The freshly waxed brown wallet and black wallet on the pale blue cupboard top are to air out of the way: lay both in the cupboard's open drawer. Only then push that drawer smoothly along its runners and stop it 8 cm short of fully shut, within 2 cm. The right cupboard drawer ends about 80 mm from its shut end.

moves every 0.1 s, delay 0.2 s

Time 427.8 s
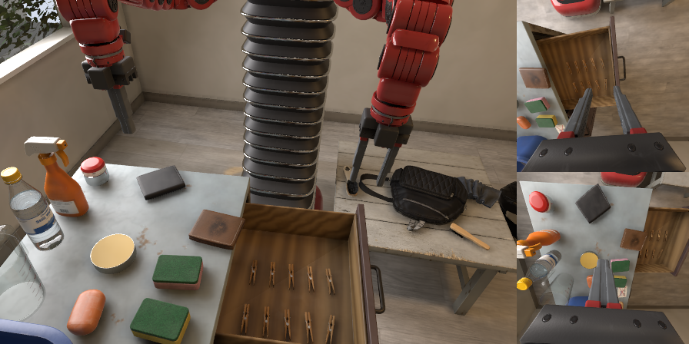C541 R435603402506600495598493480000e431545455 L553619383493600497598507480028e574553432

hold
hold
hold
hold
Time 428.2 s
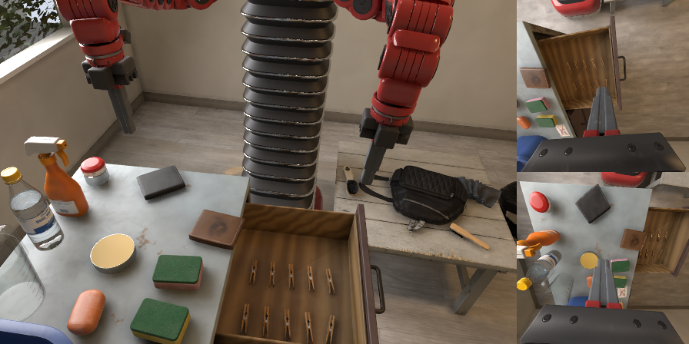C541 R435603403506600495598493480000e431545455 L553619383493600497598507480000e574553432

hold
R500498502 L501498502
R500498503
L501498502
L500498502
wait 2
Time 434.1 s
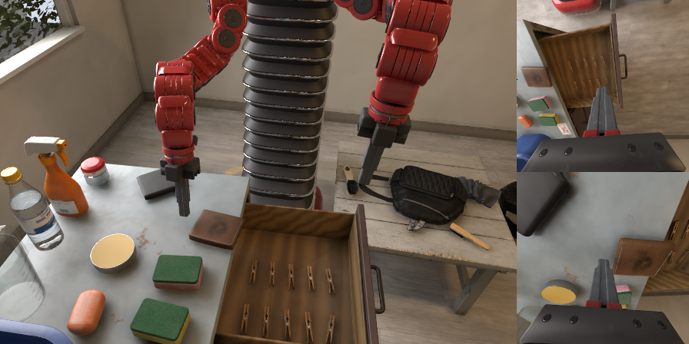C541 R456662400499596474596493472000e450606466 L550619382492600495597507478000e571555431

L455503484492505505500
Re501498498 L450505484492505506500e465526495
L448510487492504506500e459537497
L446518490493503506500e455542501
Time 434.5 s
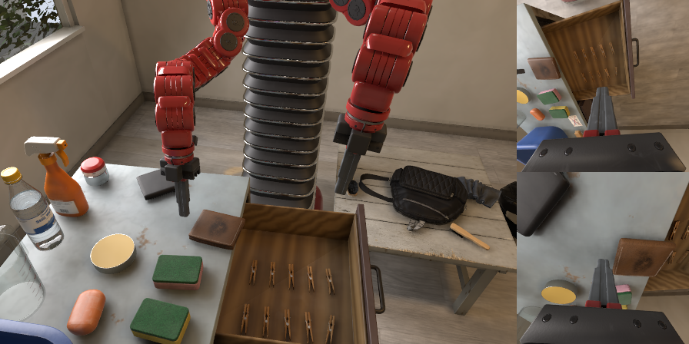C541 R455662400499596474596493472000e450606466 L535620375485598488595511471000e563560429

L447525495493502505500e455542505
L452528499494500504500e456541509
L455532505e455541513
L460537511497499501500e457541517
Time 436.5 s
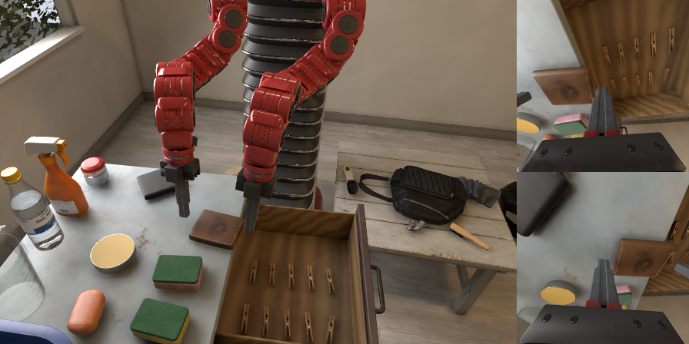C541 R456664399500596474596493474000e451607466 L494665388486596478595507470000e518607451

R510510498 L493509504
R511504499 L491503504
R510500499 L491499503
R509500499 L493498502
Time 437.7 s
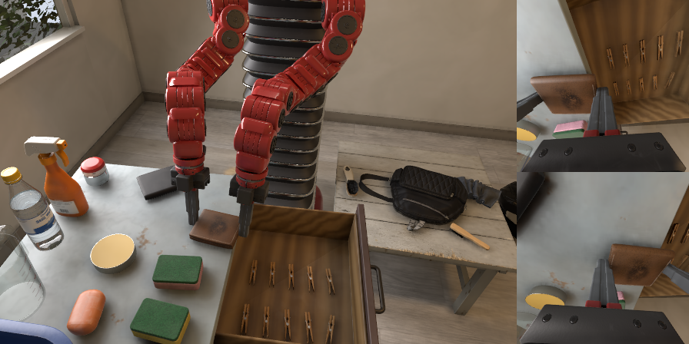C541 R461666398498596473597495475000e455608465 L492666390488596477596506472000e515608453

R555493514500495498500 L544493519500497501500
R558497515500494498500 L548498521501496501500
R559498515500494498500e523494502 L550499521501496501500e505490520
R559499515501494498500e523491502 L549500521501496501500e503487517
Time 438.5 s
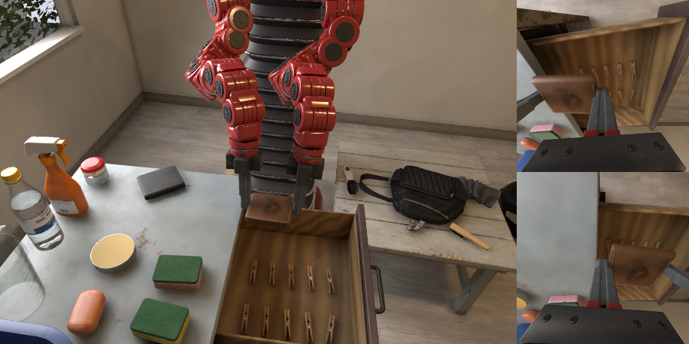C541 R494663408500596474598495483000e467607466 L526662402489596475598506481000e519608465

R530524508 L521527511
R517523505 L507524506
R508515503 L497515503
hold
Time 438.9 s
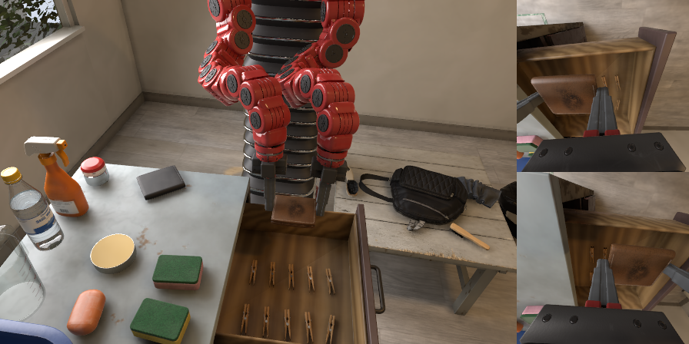C541 R508671411502597474599495487000e478612468 L539671407491597475599505485000e525614468

L494501502500501502500
hold
hold
R505512501 L495512502
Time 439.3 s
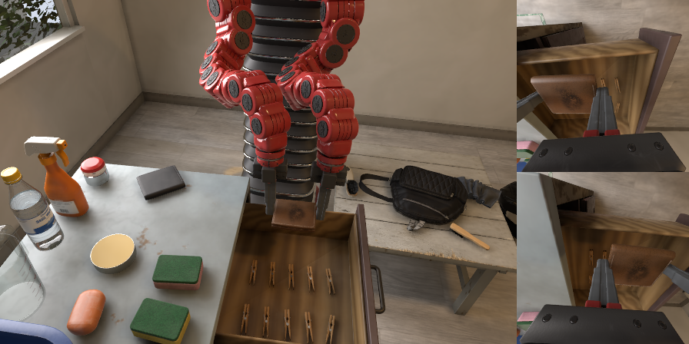C541 R508673411502597474599495487000e478614468 L539673407491596475599505485000e525615468

R505525501 L494525502
R505539501 L494540502
R505545500 L494545501
R505550500 L494550502
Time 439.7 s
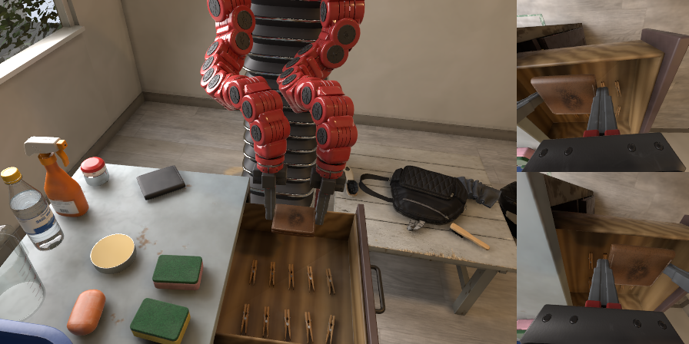C541 R508681411502597475599495487000e479618470 L539681407491597476599505485000e527619469

R505549501 L494549502
R505542502 L494543503
R505532501 L494533503
R506522500 L495522502
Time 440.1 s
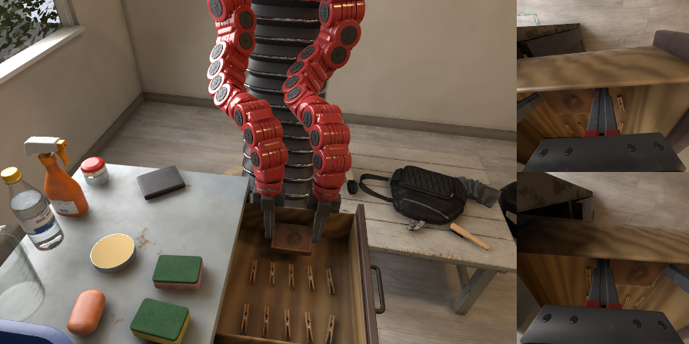C541 R507700411502597475599495487000e484627472 L539700407491597476599505485000e531628471

R506516501 L495516502
R506507501 L495509502
R505502501 L495503501
R500500502 L497501501
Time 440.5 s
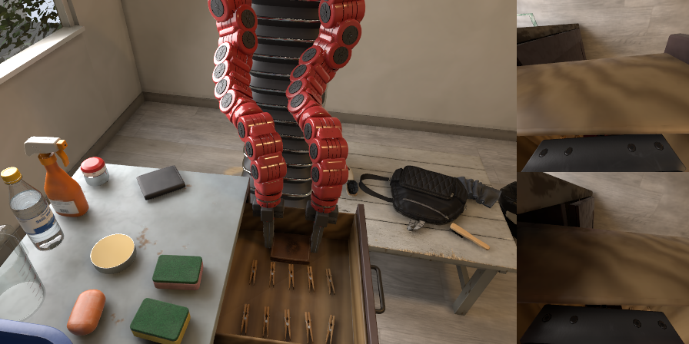C541 R507707411502597474599495488000e486630473 L539707407491597475599505485000e533632471

R495497502 L500500500e502497497
R494485500499499499500 L503500500
R494470498 L505499500
R497455495498500500500e484479495
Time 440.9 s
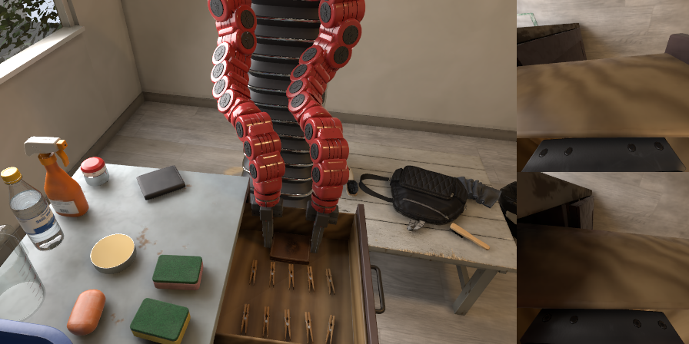C541 R507707411503596474599494488000e485630473 L539707407490596476599506485000e533632471

R498446495498501500500e486473492
R498440493497501500500
R496439492496501501500 L500499501
R493440490495502501500 L491499502
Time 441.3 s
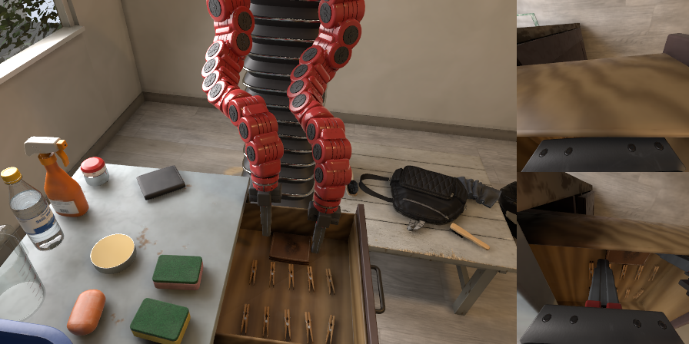C541 R506687409503595470599493488000e477621472 L540707407489596476599507484000e534631470

R489441490494503501500 L480499503
R479447492494504501500 L470499505
R467456496496505501500 L466499506
R453472503501505500500e465481501 L465499506
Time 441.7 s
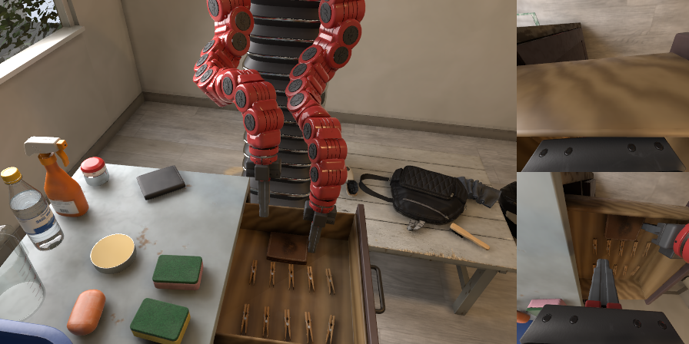C541 R502665405501592462599493486000e471611470 L534707407490596476599507485000e531631472

R444486508504505499500e460489504 L465499506
R440496511506505499500 L466499505
R440499513507505499500 L467499505
R441500513507505498500 L470499504
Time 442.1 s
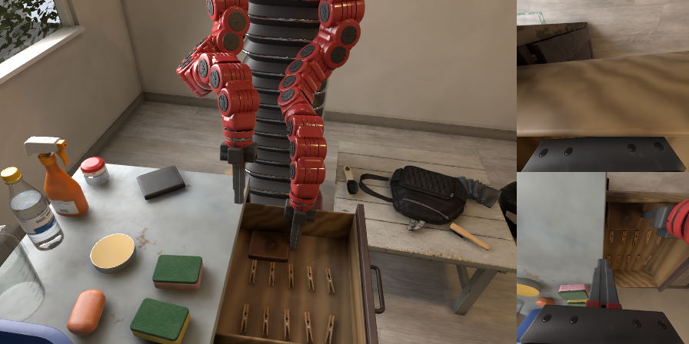C541 R483658407499593464598493479000e457606471 L521707409490597476599507485000e524629474

R445500513506504498500 L476498504
R456500510505503499500 L488496503
R470499508503502500500 L500494501
R485498504 L505495500
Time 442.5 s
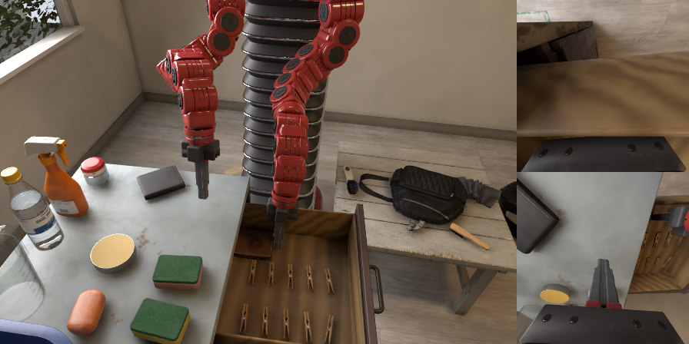C541 R462658411499596471596493473000e444605475 L512707410490596476599507485000e520628476

R494498502500501500500
hold
hold
hold
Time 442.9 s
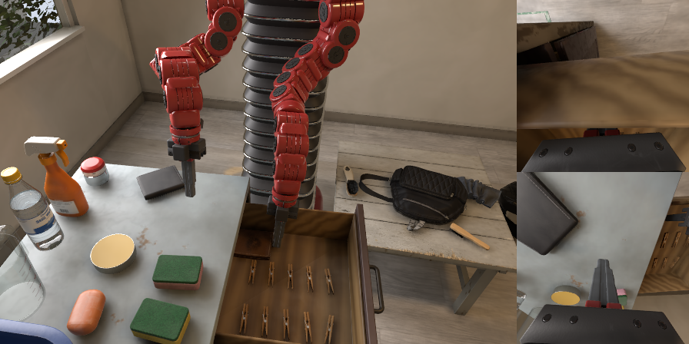C541 R458658412499596473596493472000e442604476 L513706410489596476599507485000e520628476

hold
hold
R503499500 L501499500
hold
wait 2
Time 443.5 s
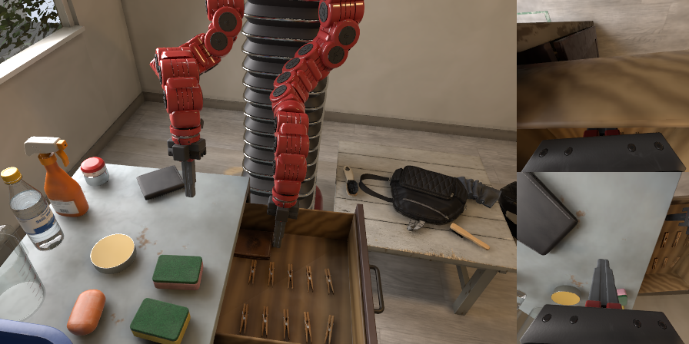C541 R458658412499596473596493472000e442604475 L513706410489596476599507485000e521628476

hold
R501495501e502498497 L500495500e500495498
R501488501e502491497 L500488500e500487498
R501479500e502482497 L501479500e500480498
R500472501e501476497 L501473501e499476499
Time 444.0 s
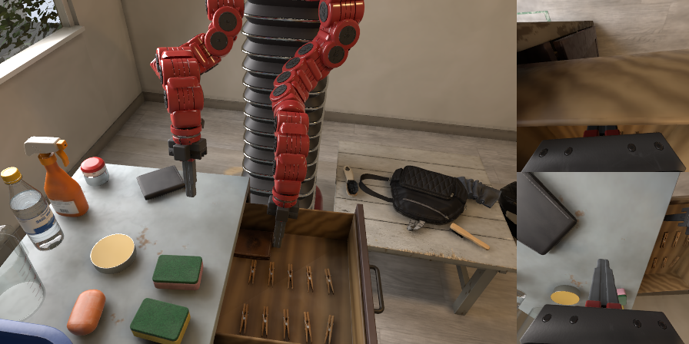C541 R458657412499596473596493472000e443604475 L513705410489596476599507485000e521628476

R500473501e501477497 L501474501e500477499
R500475501e501478498 L500475501e500478499
R500479501e502480498 L500478501e501479499
R501484501e502482500 L500484501e503482498
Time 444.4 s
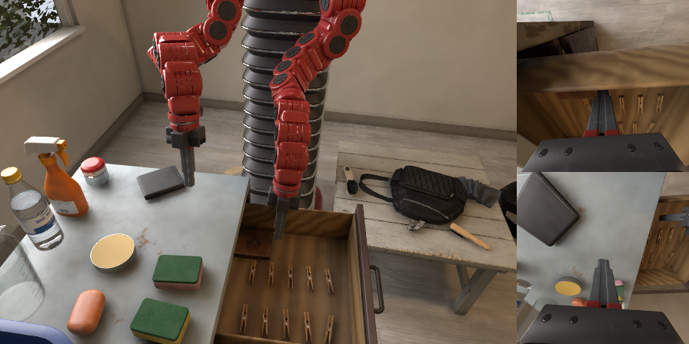C541 R458648412499596472596493472000e442596475 L513696410489596476599507485000e520619476

hold
L501498501
hold
hold
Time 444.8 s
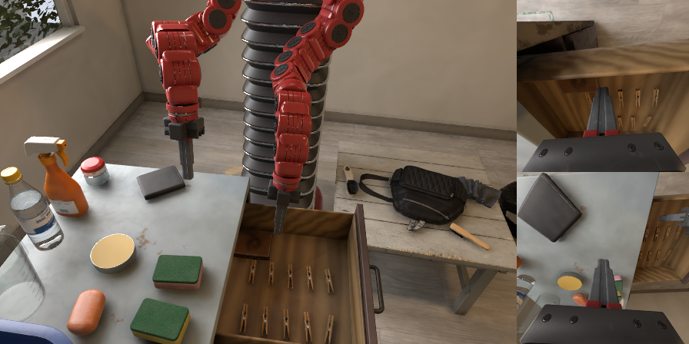C541 R458643412499596473596493472000e443590475 L513691410490596476599507485000e521613475

hold
L503487498498500500500
L505474495495500500500e496497506
L505458492493500501500e493491509
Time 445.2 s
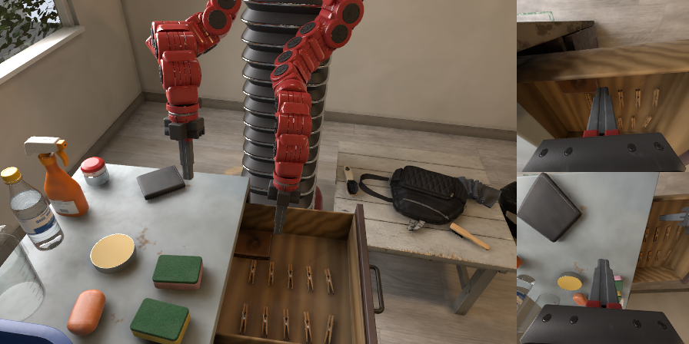C541 R458643412499596473596493472000e443590475 L513690410489596475599507484000e520612476

L501448490491500501500e491489510
L497443490491500501500e488483509
R500499501 L494445489491500501500
L494455492493500500500
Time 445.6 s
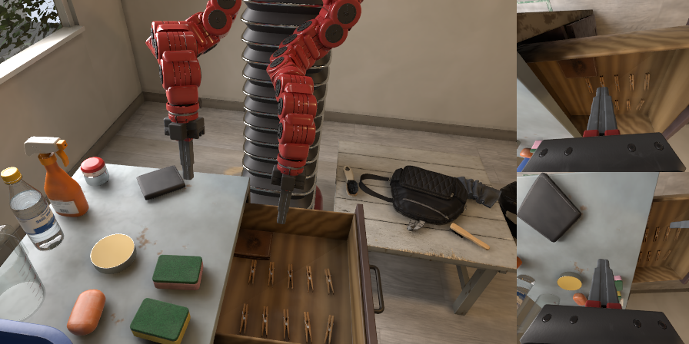C541 R458643412499596473596493472000e443590475 L514672407488593465598507484000e517608480

L496467494494499500500e493491502
L498481497e498499500
Le500501499
hold
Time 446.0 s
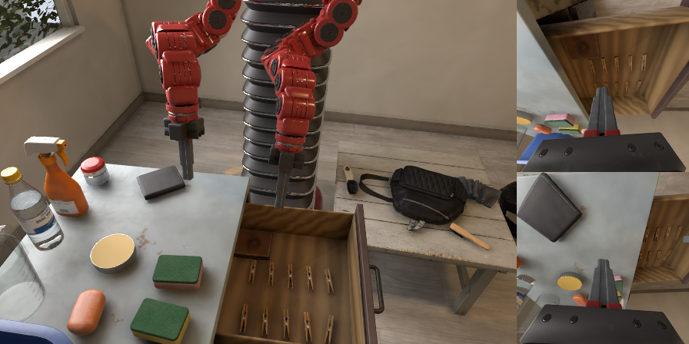C541 R458643412499596473596493472000e443590475 L513659404487590458598506484000e514604482

hold
L500499501
R497500502500498500500
R489503505500494500500
R479508508500489500500
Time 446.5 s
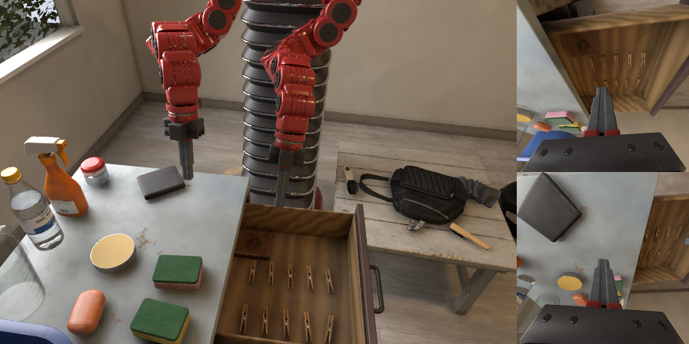C541 R458643412499596473596493472000e442590475 L512659404487590458598506484000e514604482

R470512510500484500500
R464514512500482500500
R462515513500480500500e479512513
R461516513500480500500e480513513
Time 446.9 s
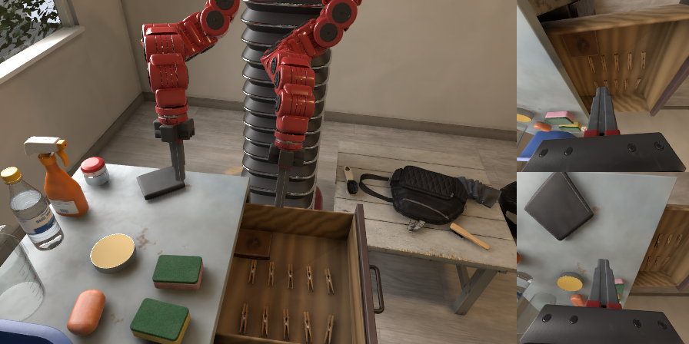C541 R450647414503596473599493488000e435592481 L513659404487590458598506484000e514604482

R462516512500480500500e482511510
R462515512500480501500e484505507
R462515513500480501500
R463514513499480501500
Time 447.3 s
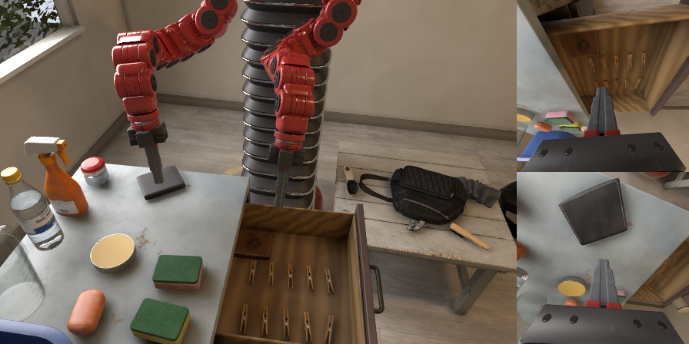C541 R435653419511596475599492514000e428596485 L512659404487590458598506484000e514604482

R463514512499481501500
R469511510500483501500
R477509508500487501500
R487505506500492501500
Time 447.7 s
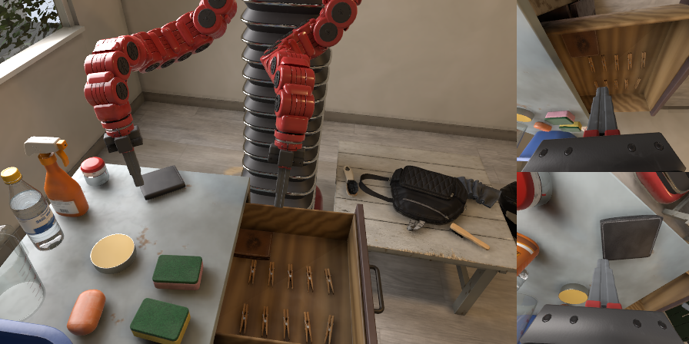C541 R422659423516596478593493536000e423597486 L512659404487590458598506484000e514604482

hold
R499498501500499501500
hold
hold
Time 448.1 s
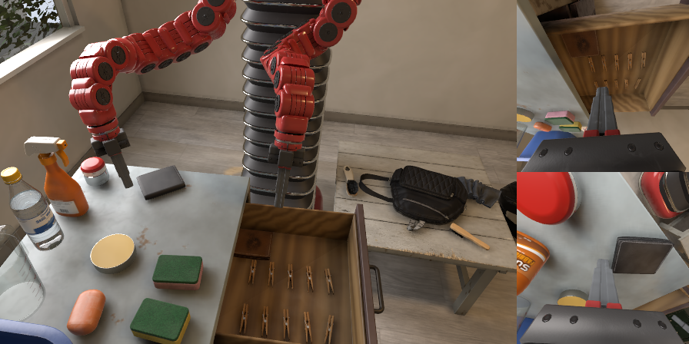C541 R415662425519596480588493547000e422597484 L512659404487590458598506484000e514604482

hold
R501499501 L497499501500500501500
L488498502501499502500
L476498504503498503500e494500498
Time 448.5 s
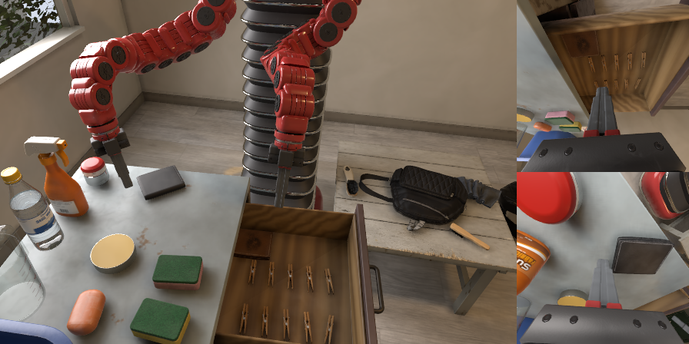C541 R415662425518596480588493547000e422597484 L512659404487590458598506484000e514604482

L462497508504497505500e491501498
L451498512506495506500e488501499
L442498518508493506500e484498500
L437500525509492506500e481498500
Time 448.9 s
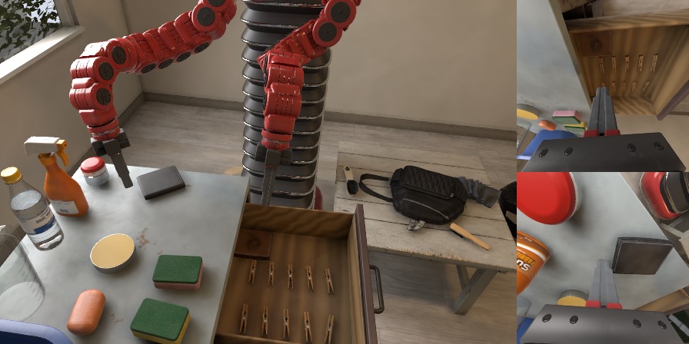C541 R415662425518596480588493547000e422597484 L499658406484591462599512489000e510604482

L436501531510490505500e479497502
L438502537511488504500e478497502
L443503541511486502500e477496503
L450503543511484500500e477495504
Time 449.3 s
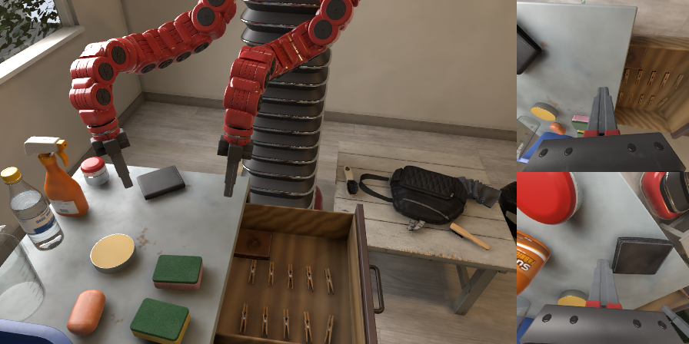C541 R415662425518596480588493547000e422597484 L475659417483594472598518504000e502603483

L459503542509483498500e477495504
L467503540508483497500e479494504
Re501499498 L474503536506484496500e481494504
L481501530504486496500
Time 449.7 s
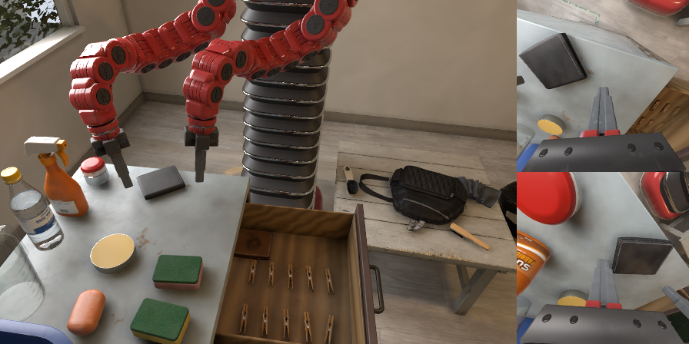C541 R415662425518596480588493547000e422597484 L459661431490597480596515524000e495601485

L487501525503488496500
L492499518502491497500
L496499512501494499500
hold
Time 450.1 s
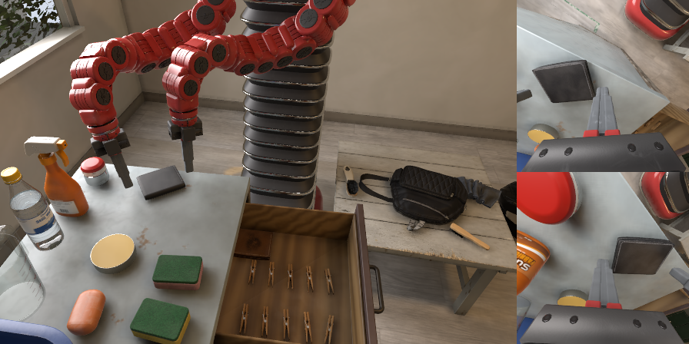C541 R415662425518596480588493547000e422596484 L451662442499599484590508543000e488598487

hold
hold
hold
hold
R502505501 L499505501
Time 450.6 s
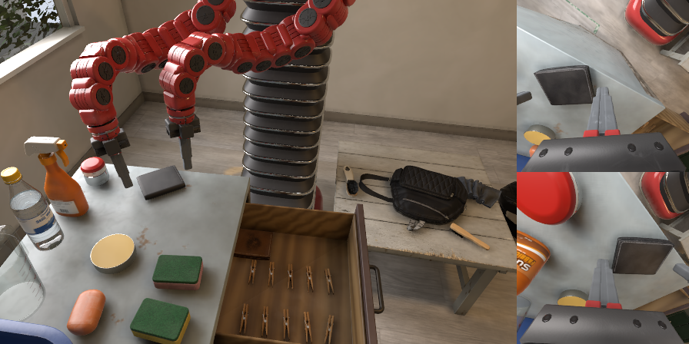C541 R415662425518596480588493547000e422596484 L451662443500599484589507545000e488598488

R504512502500499500500 L498512501500499500500
R507516504 L496516500
R508514505500499500500 L494514498500498500500
R510509506 L491508497
R510503506 L491502496
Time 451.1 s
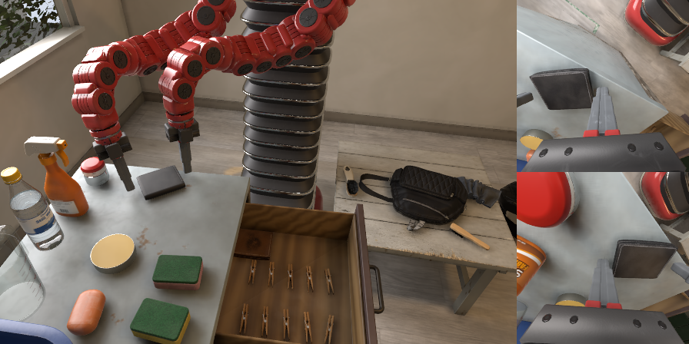C541 R416667425518596481587493548000e423600485 L450667443501599484589506546000e487599485

R510500505 L491498495
R508498503 L494499497e497498491
R508499503 Le497502495
hold
